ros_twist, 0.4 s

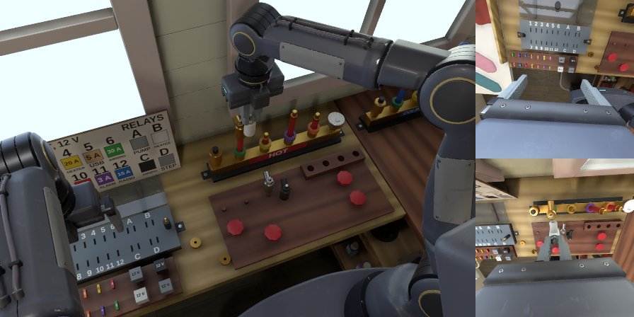R 497 -14 245, 0 1 -100, 4 -100 -1, 14. L 337 350 278, 0 0 -100, 0 -100 0, 110. Base. Camera 38 193 884, 49 -19 -85, -35 -94 1

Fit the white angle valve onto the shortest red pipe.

right_twist: {linear: {x: 0.078, y: -0.131, z: -0.116}, angular: {x: -0.01, y: 0.01, z: -0.08}}
right_gripper: {position: 0.007}
left_twist: {linear: {x: 0.000, y: -0.001, z: 0.000}, angular: {x: 0.00, y: 0.00, z: 0.00}}
left_gripper: {position: 0.110}
cmd_vel: {linear: {x: 0.000, y: 0.000}, angular: {z: 0.000}}
